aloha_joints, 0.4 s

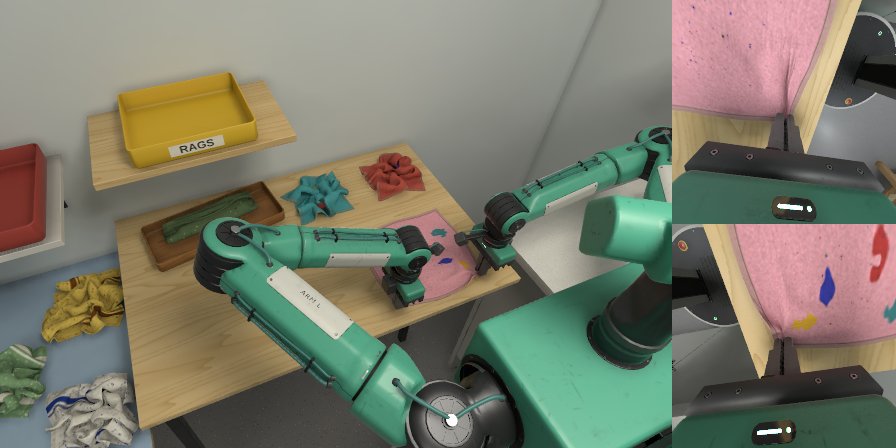R joints 94 42 -105 131 84 -78 -2, 413 -141 14, 1 0 -100, 100 1 1, 3. L joints 103 32 -115 129 87 -69 6, 406 100 14, 1 0 -100, -100 -1 -1, 3. Torso joints 621. Base. Camera -59 458 921, 62 -26 -74, -38 -92 1
[1.806, 0.562, -2.001, 2.254, 1.524, -1.211, 0.100, 0.03, 1.645, 0.731, -1.836, 2.278, 1.460, -1.369, -0.033, 0.02, 0.621, 0.000, 0.000, 0.000]

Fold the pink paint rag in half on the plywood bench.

[1.802, 0.560, -2.004, 2.245, 1.520, -1.209, 0.093, 0.05, 1.643, 0.730, -1.838, 2.276, 1.457, -1.369, -0.033, 0.04, 0.620, 0.000, 0.000, 0.000]
